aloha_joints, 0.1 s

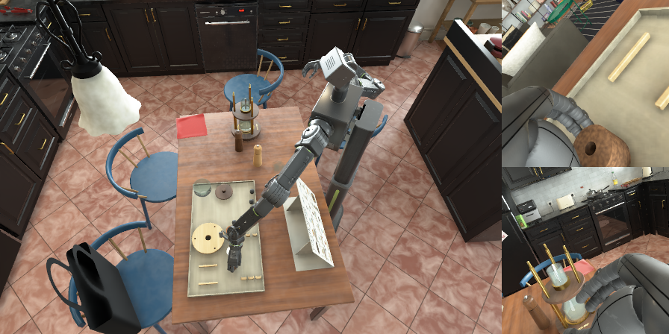R joints -49 43 66 130 120 -67 21, 301 -341 394, 8 86 -50, 100 -9 0, 27, tips 13 20 105, 18 59 106, 3 59 106, -11 60 102, -23 61 92. L joints 47 81 -112 59 65 -38 122, 217 741 46, 0 0 -100, 33 -94 0, 39, tips 13 -12 105, 20 -64 105, 5 -63 105, -8 -34 53, -17 -33 47. Torso joints 813. Base. Camera -83 1112 1516, 27 -52 -81, -89 -46 0
[0.819, 1.409, -1.950, 1.036, 1.133, -0.661, 2.132, 0.49, 0.013, -0.012, 0.105, 0.020, -0.064, 0.105, 0.005, -0.063, 0.105, -0.008, -0.034, 0.053, -0.017, -0.033, 0.047, -0.853, 0.745, 1.158, 2.262, 2.089, -1.166, 0.371, 0.34, 0.013, 0.020, 0.105, 0.018, 0.059, 0.106, 0.003, 0.059, 0.106, -0.011, 0.060, 0.102, -0.023, 0.061, 0.092, 0.813, 0.000, 0.000, 0.000]

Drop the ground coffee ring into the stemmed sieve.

[0.819, 1.409, -1.950, 1.035, 1.134, -0.661, 2.131, 0.31, 0.013, -0.027, 0.103, 0.019, -0.056, 0.104, 0.005, -0.055, 0.103, -0.008, -0.034, 0.050, -0.017, -0.033, 0.046, -0.853, 0.745, 1.158, 2.262, 2.089, -1.166, 0.371, 0.34, 0.013, 0.020, 0.105, 0.018, 0.059, 0.106, 0.003, 0.059, 0.106, -0.011, 0.059, 0.102, -0.023, 0.061, 0.092, 0.813, 0.000, 0.000, 0.000]
